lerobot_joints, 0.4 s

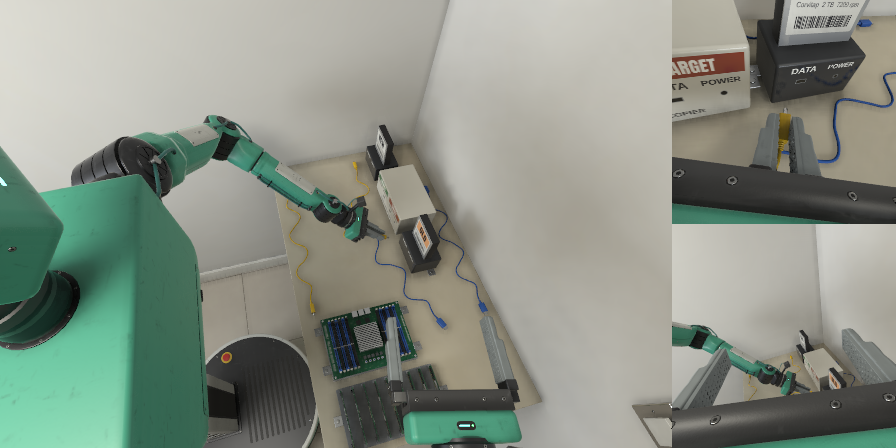R joints 31 29 -4 132 -87 67 -16, 472 -110 595, 25 96 -7, 97 -25 1, 110. L joints 24 53 -65 88 -28 -10 -94, 606 310 56, 77 -37 -52, -43 -90 0, 11. Torso joints 883. Base. Camera 317 -176 1019, 14 50 -85, 96 -26 0
{"right_j1.pos": 30.8, "right_j2.pos": 28.8, "right_j3.pos": -4.2, "right_j4.pos": 131.9, "right_j5.pos": -86.6, "right_j6.pos": 67.4, "right_j7.pos": -15.9, "right_grip.pos": 100, "left_j1.pos": 24.1, "left_j2.pos": 53.4, "left_j3.pos": -64.6, "left_j4.pos": 88.5, "left_j5.pos": -27.9, "left_j6.pos": -9.9, "left_j7.pos": -94.0, "left_grip.pos": 10, "t1.pos": 883.4, "forward.pos": 0.0, "left.pos": 0.0, "turn_left.pos": 0.0}

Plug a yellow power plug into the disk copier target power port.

{"right_j1.pos": 30.6, "right_j2.pos": 28.8, "right_j3.pos": -4.2, "right_j4.pos": 131.9, "right_j5.pos": -86.6, "right_j6.pos": 67.3, "right_j7.pos": -16.1, "right_grip.pos": 100, "left_j1.pos": 24.0, "left_j2.pos": 52.4, "left_j3.pos": -64.5, "left_j4.pos": 90.1, "left_j5.pos": -19.1, "left_j6.pos": -26.7, "left_j7.pos": -93.6, "left_grip.pos": 5, "t1.pos": 884.3, "forward.pos": 0.0, "left.pos": 0.0, "turn_left.pos": 0.0}
